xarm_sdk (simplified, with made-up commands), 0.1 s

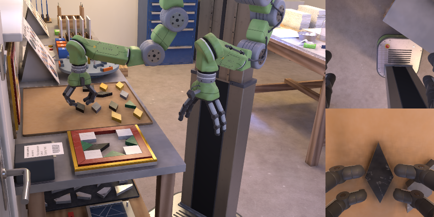R 365 -395 26, 0 1 -100, -93 37 0, 35, tips 18 -26 131, 18 25 131, -18 25 131, -18 -26 131. L 330 205 137, 0 0 -100, 0 -100 0, 126, tips 18 74 147, 18 -74 147, -18 -74 147, -18 74 147. Base. Camera 1304 841 682, -71 -59 -40, -65 76 5
right.set_servo_cartesian([364.9, -394.9, 25.6, 180.0, 0.3, -111.8])
right.set_gripper_position(236)
right.move_thumb(18.4, -25.8, 130.8)
right.move_index(18.4, 25.2, 130.5)
right.move_middle(-18.4, 25.2, 130.8)
right.move_ring(-18.4, -25.5, 130.6)
left.set_servo_cartesian([329.6, 204.9, 137.3, -180.0, 0.1, 0.0])
left.set_gripper_position(850)
left.move_thumb(18.4, 74.0, 146.6)
left.move_index(18.4, -74.1, 146.5)
left.move_middle(-18.4, -74.1, 146.5)
left.move_ring(-18.4, 74.1, 146.5)
base.move(0.0, 0.0, 0.0)

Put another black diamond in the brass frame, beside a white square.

right.set_servo_cartesian([365.2, -394.6, 16.9, 180.0, 0.3, -111.8])
right.set_gripper_position(235)
right.move_index(18.4, 25.0, 130.4)
right.move_middle(-18.4, 25.0, 130.7)
right.move_ring(-18.4, -25.6, 130.5)
left.set_servo_cartesian([329.7, 204.8, 137.3, -180.0, 0.1, 0.0])
base.move(0.1, 0.0, 0.0)
